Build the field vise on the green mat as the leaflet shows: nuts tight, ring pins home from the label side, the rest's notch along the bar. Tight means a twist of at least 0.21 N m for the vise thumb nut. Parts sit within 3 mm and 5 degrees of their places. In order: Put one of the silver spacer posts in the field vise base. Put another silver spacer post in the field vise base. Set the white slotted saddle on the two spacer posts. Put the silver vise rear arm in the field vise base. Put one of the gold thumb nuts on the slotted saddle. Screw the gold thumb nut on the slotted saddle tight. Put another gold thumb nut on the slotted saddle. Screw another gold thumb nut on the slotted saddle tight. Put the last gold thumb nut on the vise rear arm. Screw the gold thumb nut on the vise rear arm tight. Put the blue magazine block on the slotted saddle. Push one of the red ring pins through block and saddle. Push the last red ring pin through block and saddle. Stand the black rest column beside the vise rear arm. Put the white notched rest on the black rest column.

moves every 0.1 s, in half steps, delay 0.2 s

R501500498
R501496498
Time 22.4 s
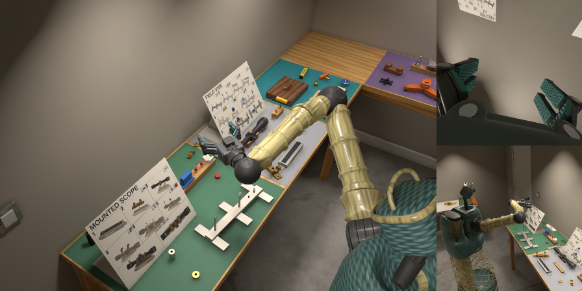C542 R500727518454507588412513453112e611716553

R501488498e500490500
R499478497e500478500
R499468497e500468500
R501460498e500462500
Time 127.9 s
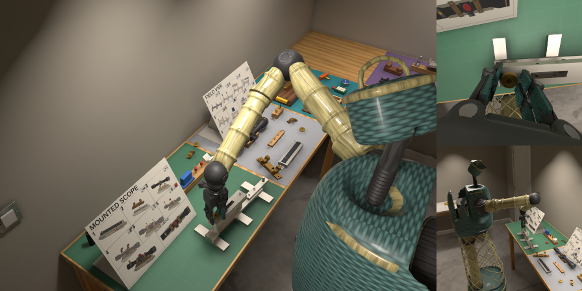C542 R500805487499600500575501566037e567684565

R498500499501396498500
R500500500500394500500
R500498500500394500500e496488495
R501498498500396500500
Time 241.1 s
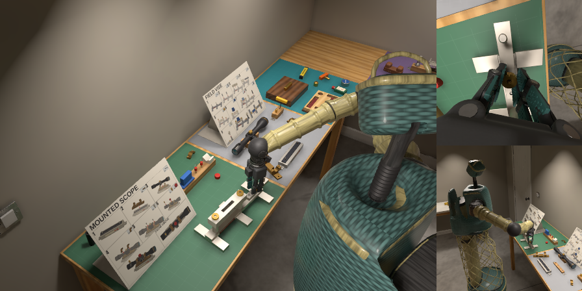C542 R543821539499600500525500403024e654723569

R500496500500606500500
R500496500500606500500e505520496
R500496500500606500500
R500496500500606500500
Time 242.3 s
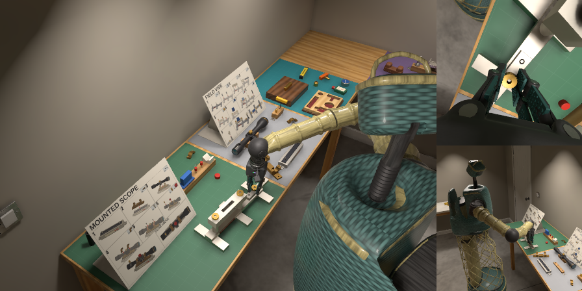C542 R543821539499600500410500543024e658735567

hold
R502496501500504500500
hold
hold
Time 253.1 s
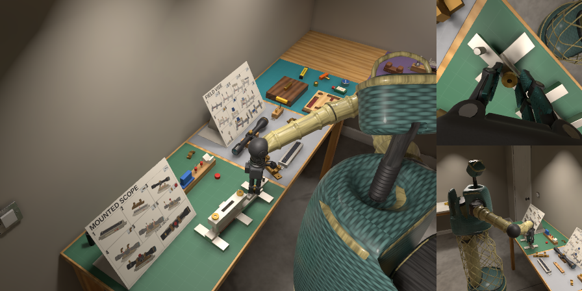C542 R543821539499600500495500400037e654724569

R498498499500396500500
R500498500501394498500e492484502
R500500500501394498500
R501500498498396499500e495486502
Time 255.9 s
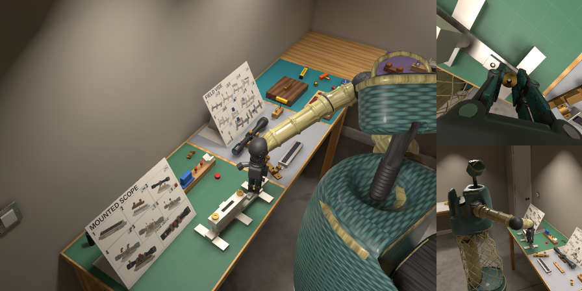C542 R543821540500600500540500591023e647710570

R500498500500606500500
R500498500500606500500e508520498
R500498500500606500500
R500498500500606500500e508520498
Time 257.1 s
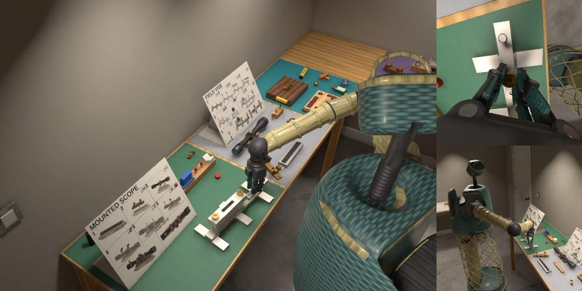C542 R543821539499600500534500406023e653722569

R500498500502606501500
R500496500500606500500
R500496500501606498500e504516497
R500496500501606498500
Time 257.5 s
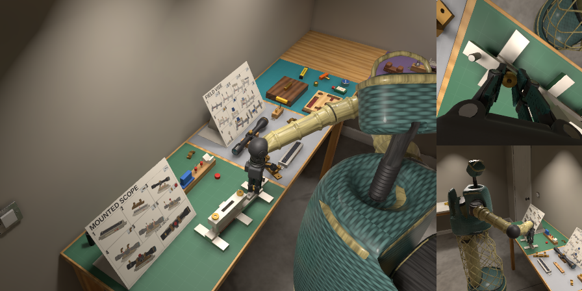C542 R543821539499600499458499409023e655727568

R500496500503606499500e506520497
R500496500503606499500
R500496500501604498500
R500496500500604500500e507518495
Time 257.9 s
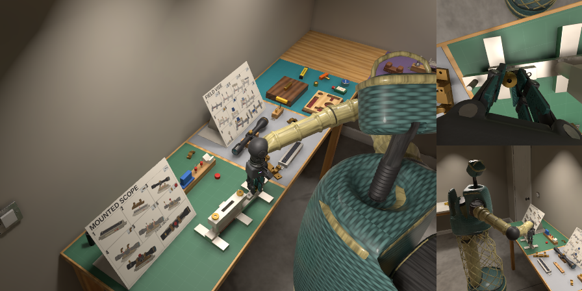C542 R543821539499600500403499476023e657732567

R500496500501606498500
R500496500501606498500
R500496500500598500500e505516496
R500496500501562498500
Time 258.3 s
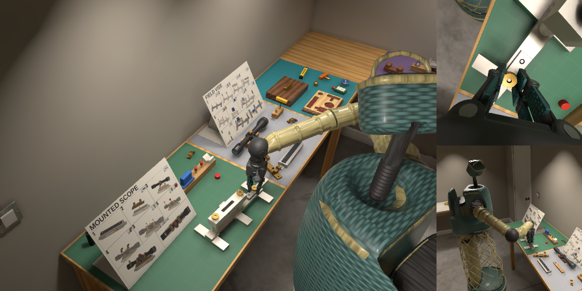C542 R543821539499600499410500543023e658735567

R500496500501522498500
hold
hold
R500496500500498500513
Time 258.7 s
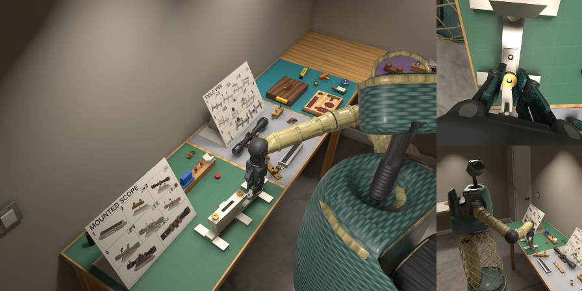C542 R543821539500600500440500580023e658737566

R500496500500494500500
R501496498501480498500
R501500498501464498500
R499500497500436500500e499494502
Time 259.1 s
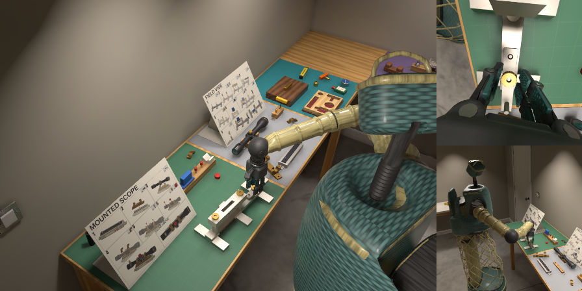C542 R543821540499600500438500579037e659737566

R499500497500410500500
R501500498500398500500
R500498500500396500500e494482503
R498500499498396499500
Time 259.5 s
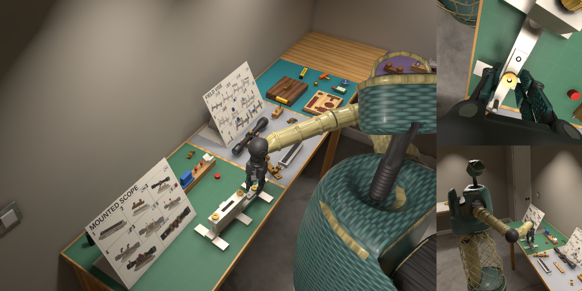C542 R543821539500600500406499535037e657733567

R498500499498396499500
R500498500500394500500e494482503
R501498498500394500500
R501500498500396500500e494484503
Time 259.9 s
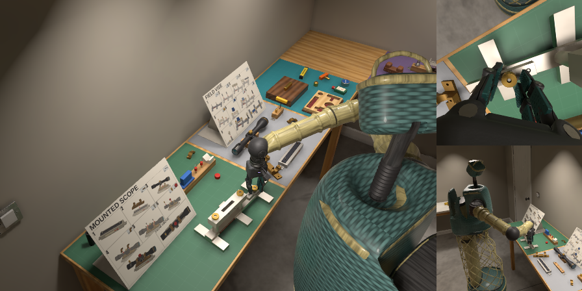C542 R543821540500600500409500459037e656729568

R498500499500396500500
R498500499500396500500e492484502
R498496499500396500500
R501500498498396499500e492484502
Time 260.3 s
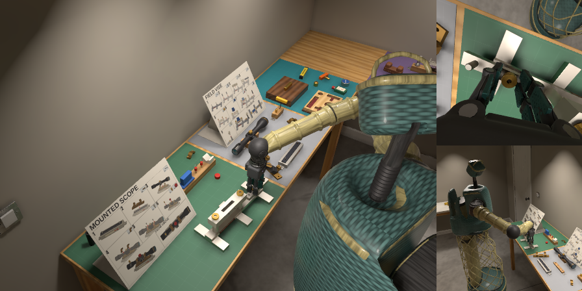C542 R543821539500600500456500410037e655726568

R498498499500396500500
R500500500500396500500e490486501
R498498499500396500500
R501500498500396500500e490484501
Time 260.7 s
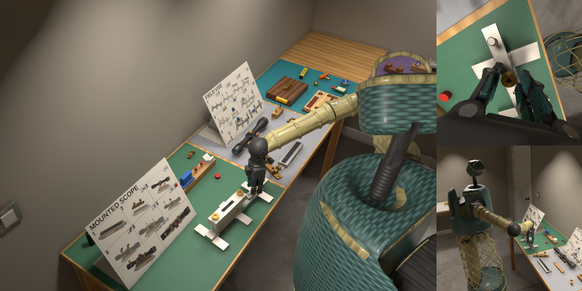C542 R543821539499600500541500409037e653721569

R500498500500396500500
R500498500500396500500e493488501
R498498499501396498500
R501500498501396498500
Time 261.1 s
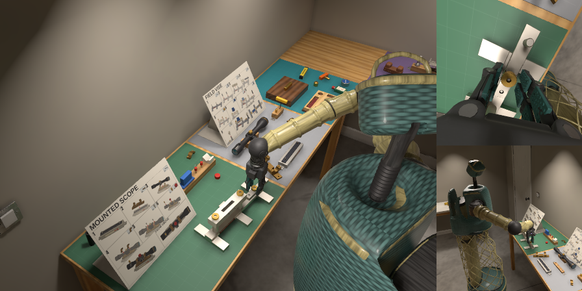C542 R543821539499600500589501455037e652718570

R498500499500394500500e495484502
R499500497498394499500
R500500500498396499500e488486501
R498498499500396500500
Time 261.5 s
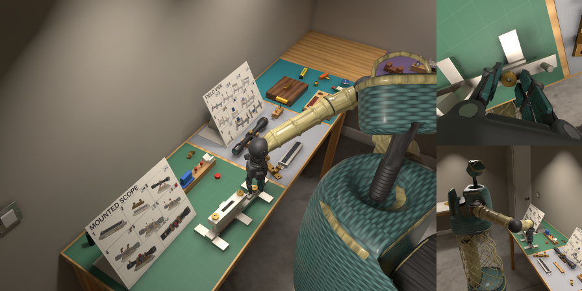C542 R543821539499600500595501532037e650715570

R501500498500396500500e493486501
R500498500500398500500
R500498500500428500500
R498498499500468500500
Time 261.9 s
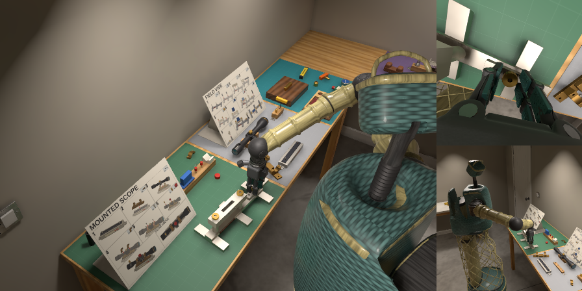C542 R543821539499600500545500589037e648711570

hold
R500500500500500500463
hold
hold
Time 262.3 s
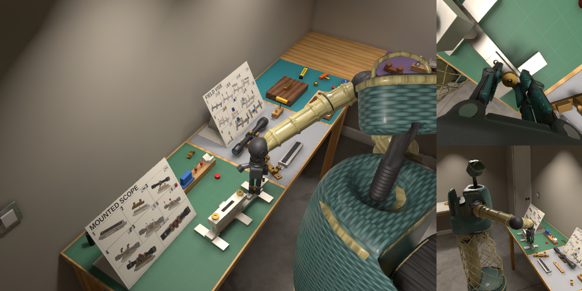C542 R543821539500600500513500599036e647709570

R499500497
hold
R499500497500512500500
R499500497500528500500
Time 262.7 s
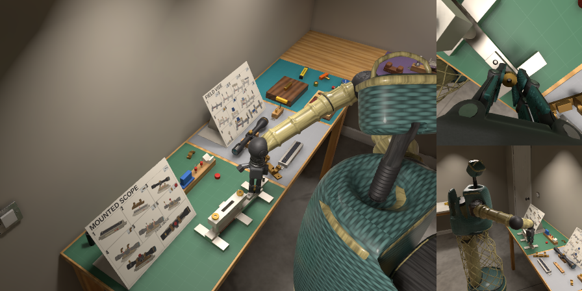C542 R543821540499600500513500599024e647709570

R499500497500554500500
R499500497500584500500e510522499
R499500497500602500500
R499500497500606500500e510522499
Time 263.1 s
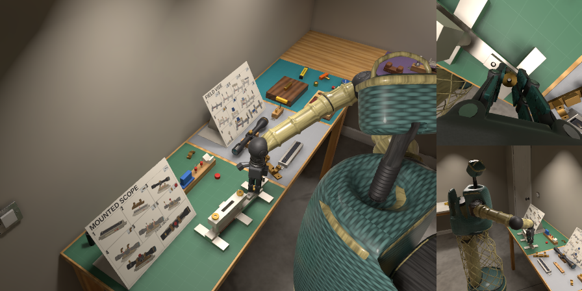C542 R543821540499600500542500591024e648711570

R499500497500606500500
R501500498500606500500e508520498
R501500498500606500500
R501498498500606500500e508520498
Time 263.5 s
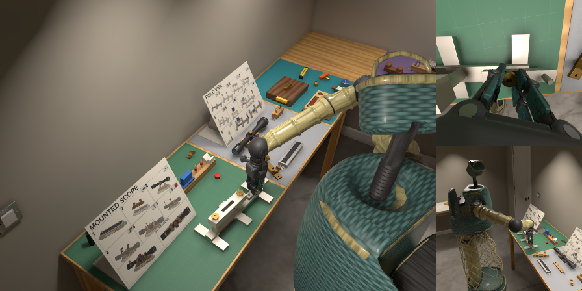C542 R543821540499600500590501544024e649714570

R501498498500606500500
R500498500500606500500e508520498
R500498500500606500500
R501498498500606500500e506520497
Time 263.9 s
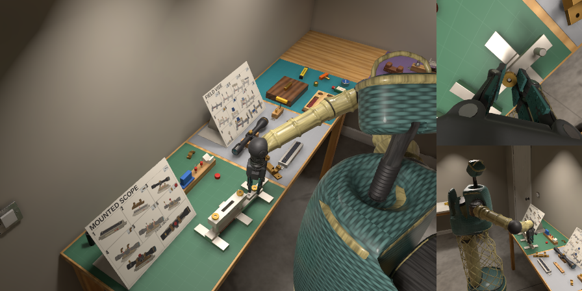C542 R543821539499600500591501459024e652719569

R501498498500606500500
R501498498500604500500
R501498498500604500500e506520497
R501498498500606500500
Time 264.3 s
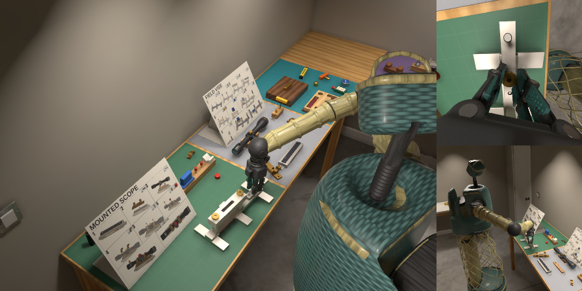C542 R543821539499600500543500410024e653722569

R501498498500606500500e506518497
R501498498500604500500
R501498498500604500500e505520496
R500498500500606500500
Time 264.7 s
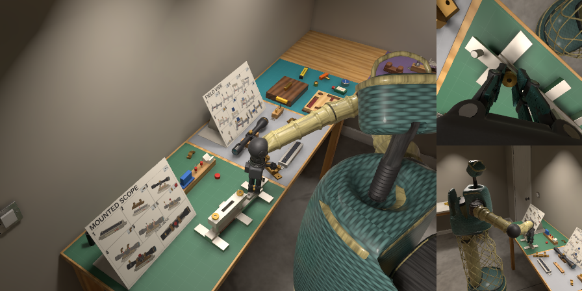C542 R543821539499600500467500406024e655725568

R500498500500608500500e507524495
R500500500500474500500
hold
hold
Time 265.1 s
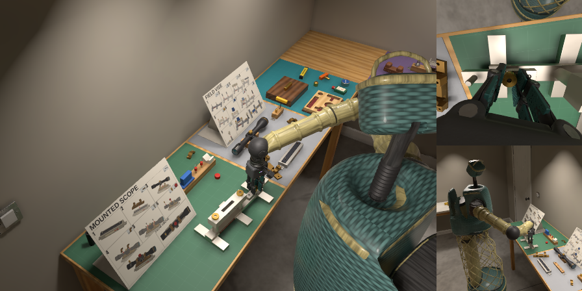C542 R543821539499600500411499455025e656730568

hold
hold
R500500500500496500520
hold
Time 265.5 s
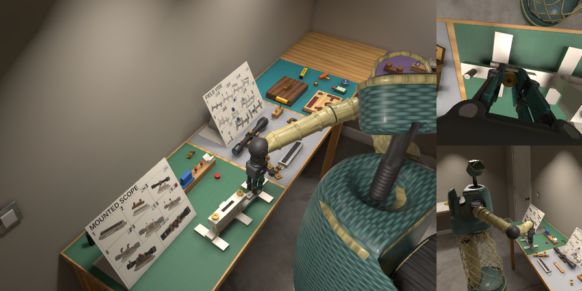C542 R543821539499600500428499431024e656728568

hold
R499498497
hold
hold
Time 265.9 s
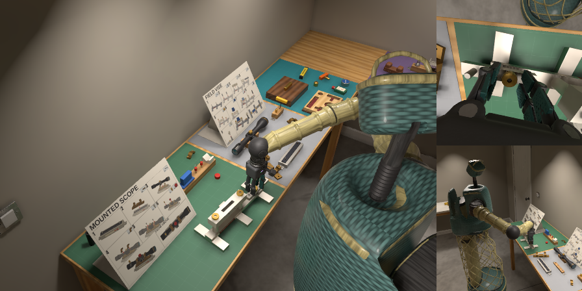C542 R543821540499600500429499430044e656728568

R500492500
R500472500
R492452502500504500506
R468442508495516502500
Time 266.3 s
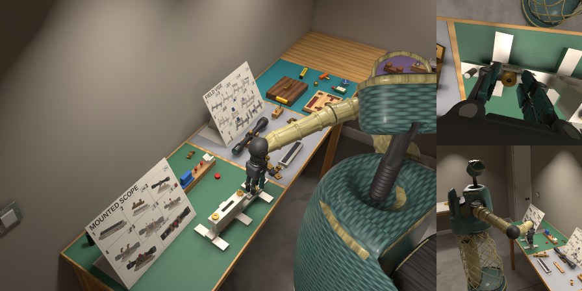C542 R543820539499600500429499430044e656727568

R442444514489530503500e475492505
R420458523484542505500
R406472527481550506500
R401478528479552505500
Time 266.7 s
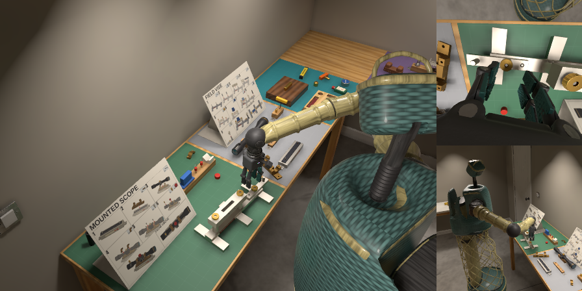C542 R535808542497600494419494442050e651724569

R399478527478552504500
R399478527478552504500e436522497
R399478527477552501500
R402480527476552498500
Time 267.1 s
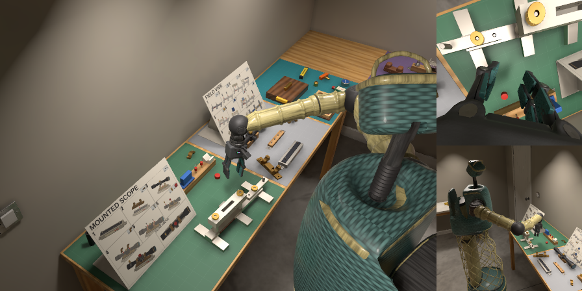C542 R513803548489598481403485479050e637726569

R401478528476552498500
R399478527474550497500
R402480527473550495500e423518486
R404482526474548493500e425518483
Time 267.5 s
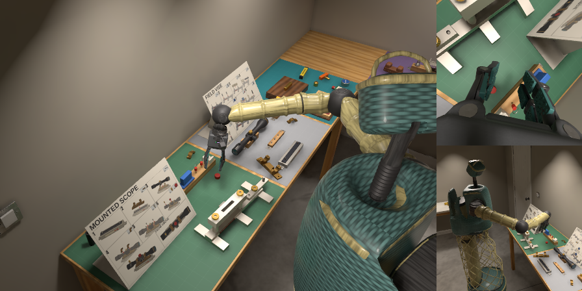C542 R495798553482594469402486515050e625729568

R415492523478542495500
R441506516484530496500
R467520510491518500500
R486524504497508501500
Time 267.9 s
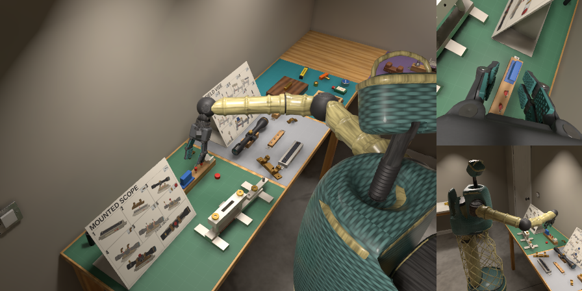C542 R474794559475587459413497549050e608732565

R497522501
R501518498
R501512498
hold
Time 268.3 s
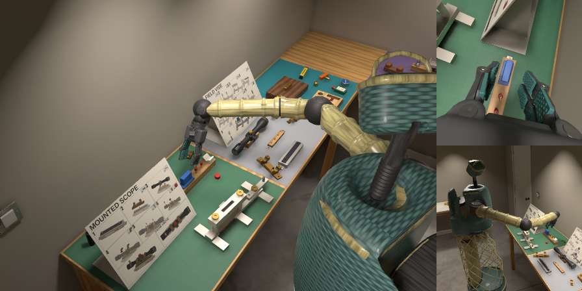C542 R470799560472586457417501555050e604735563

hold
R500500500
hold
hold
R497520494
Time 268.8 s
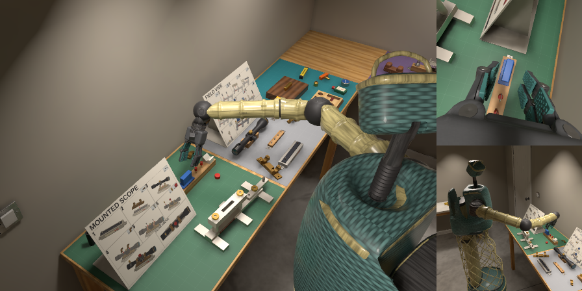C542 R470800560472586457417500555050e604735563

R495540488e496528495
R492556482
R490560481499500502500
R490552481499502502500
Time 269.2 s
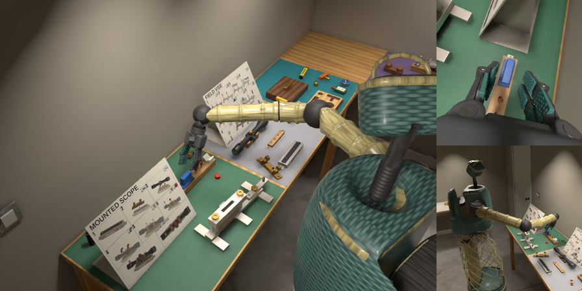C542 R469806559472586457417500556050e604738562

R492544482
R491528486
R494520490
R495512493
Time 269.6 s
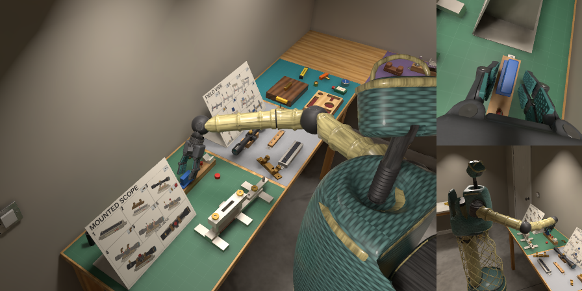C542 R467817555471585457417500556050e601744560

R497508494
hold
hold
R500500500
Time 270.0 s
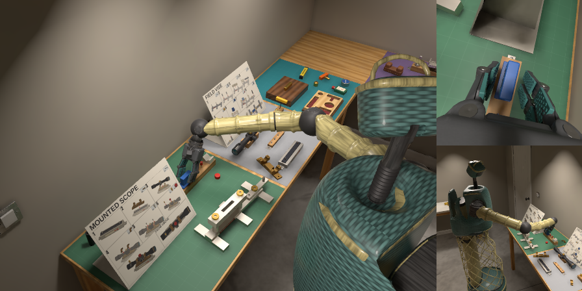C542 R466819554471585457417500556050e600746560

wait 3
R498500499500500500460
R498500499500500500460
R499500497500500500460
R501498498500500500471
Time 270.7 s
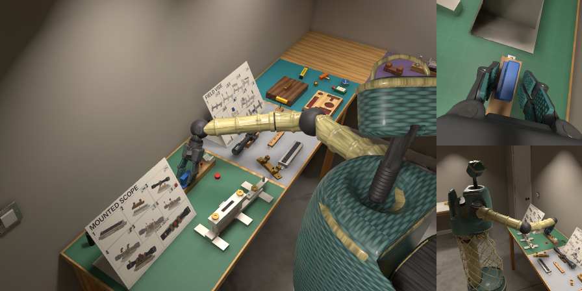C542 R466820554471585457417500556040e600746560

hold
hold
R500486500
R500462500
R512442486
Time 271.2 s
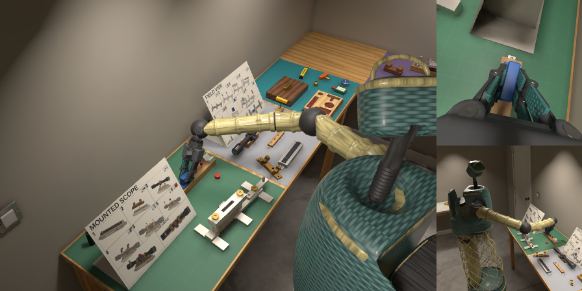C542 R466819554471585457417500556020e600745560

R537436461500498500500
R558440443500496500500e569474524
R571448431e575480522
R574456426498496499500e574480519
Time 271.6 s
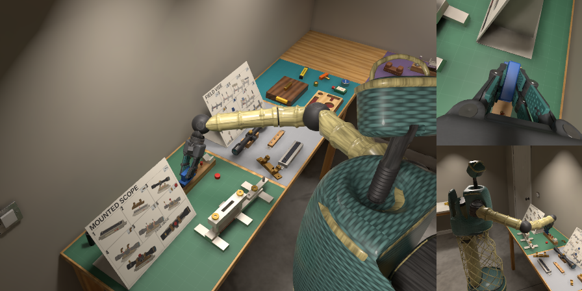C542 R471808548471586458417499556020e609739564

R574458426498494499500e567480515
R575460424
R576460423498496499500
R576462423497496501500
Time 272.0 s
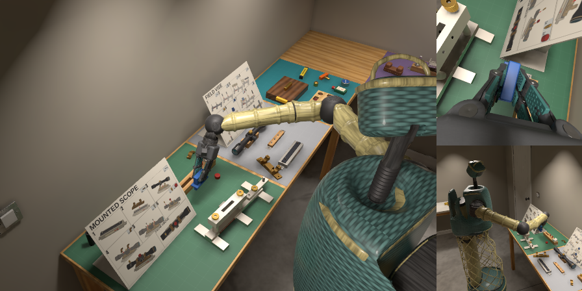C542 R485799535472586457416499554020e621735567

R575460424497494501500e556486505
R576462423e557488503
R576462423498496499500e551482502
R573464423498496499500e549486501
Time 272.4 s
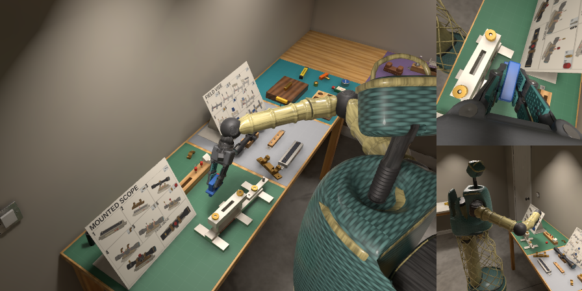C542 R501791518472586456414499552020e635730569

R570470429498496499500
R552488446498496499500
R526512473
R507528490
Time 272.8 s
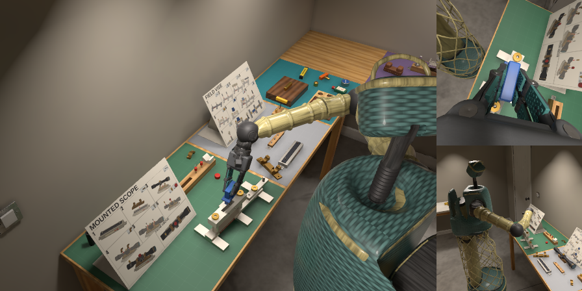C542 R517784502473585455413499550020e646727569

R501530498
R501522498
R501514498
R498508499
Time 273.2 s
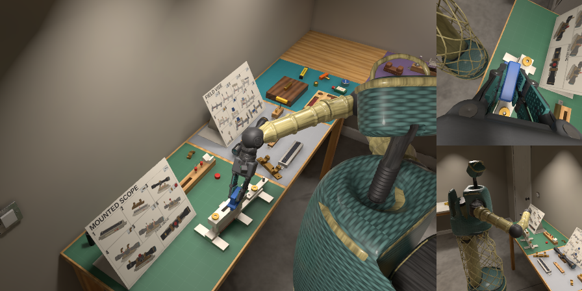C542 R521788499474585454413500549020e648729569

hold
hold
R500500500
R501500498
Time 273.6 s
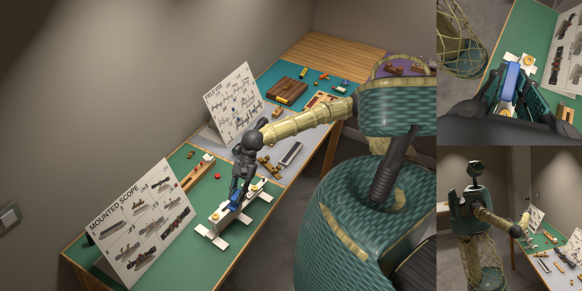C542 R521791499474585454413500549020e648730569

hold
hold
hold
hold
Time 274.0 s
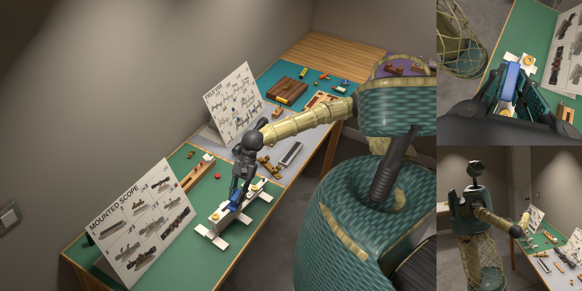C542 R521791499474585454413500549020e648730569

hold
R483500511501512498500
R466500520501522498500e484500500
R465500520501522498500e482504499
R475504514501518498500
R486506509501512498500
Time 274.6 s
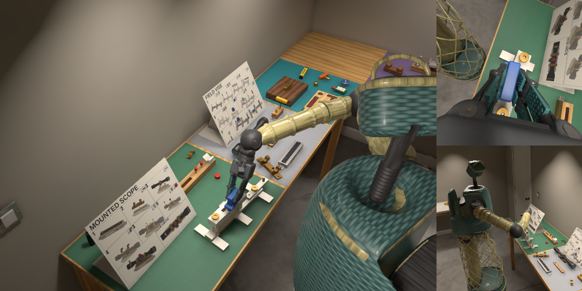C542 R517791501472586457417500556020e646729569

R494506503
R497504501500502500500
R497502501500502500500
hold
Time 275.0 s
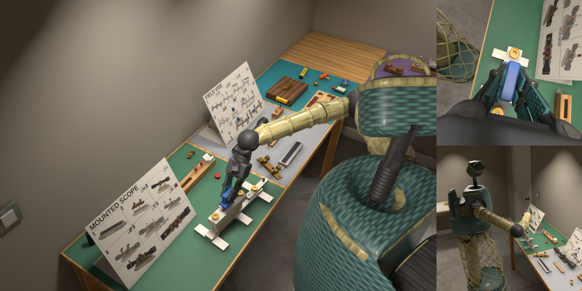C542 R513792503469586460422501563020e644730569

hold
hold
R500502500
R498504499
R498506499
